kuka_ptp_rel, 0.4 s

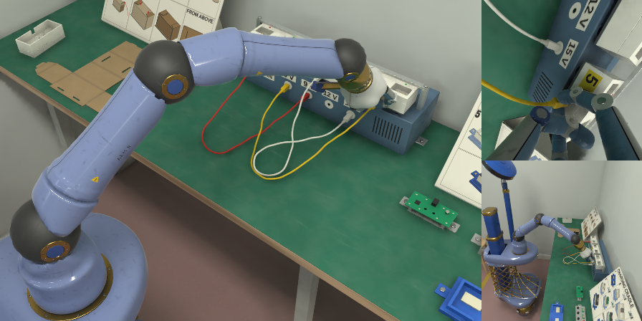R joints 21 41 -9 68 33 40 -40, 725 -247 125, 62 -1 -78, 78 -8 62, 18, tips 0 28 100, 9 -3 140, -12 2 142. Torso joints 417. Base. Camera -146 -605 877, 53 45 -72, 64 -77 -1

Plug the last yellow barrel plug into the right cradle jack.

PTP_REL {A1 7.32, A2 2.75, A3 6.69, A4 -2.95, A5 8.56, A6 4.07, A7 -2.71}
GRIP(3.0)
